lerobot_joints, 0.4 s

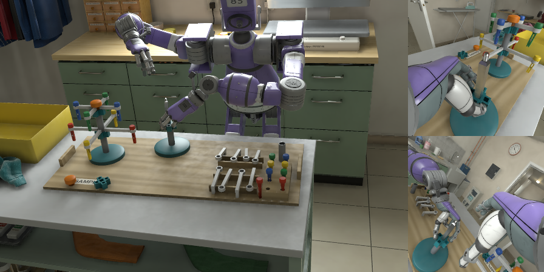R joints 107 117 -49 127 134 -53 -22, 354 -321 304, 31 21 -93, 76 53 38, 96, tips 15 -12 123, 24 106 124, 6 106 125, -10 40 66. L joints 109 9 -82 104 58 -52 82, 417 -241 127, -32 -53 -79, -86 51 1, 45, tips 15 -17 124, 23 -76 125, 6 -77 125, -10 -42 57. Torso joints 380. Base. Camera 1936 301 934, -85 -23 -48, -21 97 -9
{"right_j1.pos": 107.0, "right_j2.pos": 117.4, "right_j3.pos": -48.6, "right_j4.pos": 127.2, "right_j5.pos": 134.0, "right_j6.pos": -53.4, "right_j7.pos": -22.3, "right_grip.pos": 100, "right_thumb_x.pos": 14.9, "right_thumb_y.pos": -11.9, "right_thumb_z.pos": 123.0, "right_index_x.pos": 23.6, "right_index_y.pos": 106.1, "right_index_z.pos": 124.2, "right_middle_x.pos": 6.1, "right_middle_y.pos": 106.2, "right_middle_z.pos": 125.2, "right_ring_x.pos": -9.8, "right_ring_y.pos": 40.4, "right_ring_z.pos": 66.0, "left_j1.pos": 109.0, "left_j2.pos": 8.8, "left_j3.pos": -82.3, "left_j4.pos": 103.6, "left_j5.pos": 57.8, "left_j6.pos": -52.4, "left_j7.pos": 82.5, "left_grip.pos": 47, "left_thumb_x.pos": 14.7, "left_thumb_y.pos": -16.7, "left_thumb_z.pos": 124.2, "left_index_x.pos": 23.5, "left_index_y.pos": -76.4, "left_index_z.pos": 125.5, "left_middle_x.pos": 6.4, "left_middle_y.pos": -76.8, "left_middle_z.pos": 125.3, "left_ring_x.pos": -10.1, "left_ring_y.pos": -41.9, "left_ring_z.pos": 56.7, "t1.pos": 380.3, "forward.pos": 0.0, "left.pos": 0.0, "turn_left.pos": 0.0}

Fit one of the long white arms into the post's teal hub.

{"right_j1.pos": 106.5, "right_j2.pos": 116.7, "right_j3.pos": -48.6, "right_j4.pos": 128.0, "right_j5.pos": 133.3, "right_j6.pos": -52.4, "right_j7.pos": -21.8, "right_grip.pos": 98, "right_thumb_x.pos": 14.9, "right_thumb_y.pos": -1.9, "right_thumb_z.pos": 124.0, "right_index_x.pos": 23.6, "right_index_y.pos": 101.1, "right_index_z.pos": 125.2, "right_middle_x.pos": 6.1, "right_middle_y.pos": 100.2, "right_middle_z.pos": 125.2, "right_ring_x.pos": -9.8, "right_ring_y.pos": 40.5, "right_ring_z.pos": 65.9, "left_j1.pos": 114.4, "left_j2.pos": 14.4, "left_j3.pos": -79.2, "left_j4.pos": 109.6, "left_j5.pos": 62.6, "left_j6.pos": -57.0, "left_j7.pos": 80.7, "left_grip.pos": 52, "left_thumb_x.pos": 14.6, "left_thumb_y.pos": -16.8, "left_thumb_z.pos": 124.2, "left_index_x.pos": 23.5, "left_index_y.pos": -79.2, "left_index_z.pos": 125.4, "left_middle_x.pos": 6.5, "left_middle_y.pos": -79.1, "left_middle_z.pos": 125.3, "left_ring_x.pos": -10.1, "left_ring_y.pos": -40.2, "left_ring_z.pos": 65.1, "t1.pos": 380.7, "forward.pos": -0.2, "left.pos": -0.2, "turn_left.pos": 0.0}
